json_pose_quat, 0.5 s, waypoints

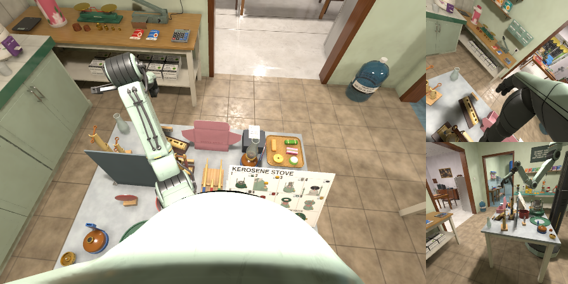R 582 325 461, -3 -5 -100, 96 27 -5, 111, tips 20 -10 148, 30 118 150, 8 122 150, -13 49 80. Base. Head 9 57. Camera 99 11 1026, 53 8 -84, 15 -99 0
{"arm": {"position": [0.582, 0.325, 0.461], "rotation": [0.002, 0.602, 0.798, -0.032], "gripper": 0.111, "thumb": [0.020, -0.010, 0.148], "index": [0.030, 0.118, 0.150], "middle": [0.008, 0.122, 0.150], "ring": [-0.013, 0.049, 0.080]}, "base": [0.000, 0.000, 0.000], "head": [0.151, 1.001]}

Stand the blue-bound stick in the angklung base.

{"arm": {"position": [0.565, 0.256, 0.389], "rotation": [0.001, 0.475, 0.877, -0.076], "gripper": 0.072, "thumb": [0.020, 0.012, 0.149], "index": [0.031, 0.098, 0.150], "middle": [0.008, 0.102, 0.150], "ring": [-0.013, 0.048, 0.080]}, "head": [0.152, 1.001]}
